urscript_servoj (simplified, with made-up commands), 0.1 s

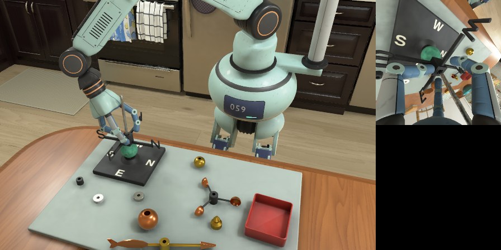R joints 44 48 83 28 68 -152, 396 -288 120, 0 49 -87, -1 87 49, 43, tips 0 -17 133, 31 17 147, -31 18 147. Torso joints 275. Base. Camera 1069 143 720, -76 -27 -59, -33 94 -1
servoj([0.7714, 0.8291, 1.4534, 0.4877, 1.1854, -2.6468])
rq_move(178)
set_thumb([0.000, -0.017, 0.133])
set_index([0.031, 0.017, 0.147])
set_middle([-0.031, 0.018, 0.147])
set_torso([0.275])
set_base([0.000, 0.000, 0.0000])

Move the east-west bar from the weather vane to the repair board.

servoj([0.7698, 0.8292, 1.4596, 0.4890, 1.1775, -2.6476])
set_index([0.031, 0.018, 0.147])
set_middle([-0.031, 0.017, 0.146])
